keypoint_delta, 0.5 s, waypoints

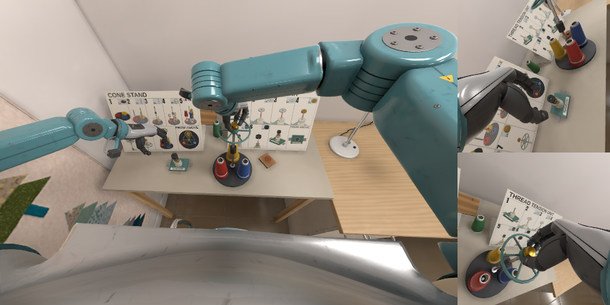R 18 368 354, 0 100 0, 64 0 77, 24, tips 16 28 124, 24 66 126, 6 67 125. L -282 482 344, 0 100 0, -68 0 -73, 52, tips 15 -13 125, 23 -80 126, 6 -81 125. Base. Head 3 56. Camera 1533, 0 83 55, 100 0 0

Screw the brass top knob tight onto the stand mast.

R502500500544501488454501510t500500500i500502499m500500500 L500500500502499504496499497t500500500i500500500m500500500 B500500500
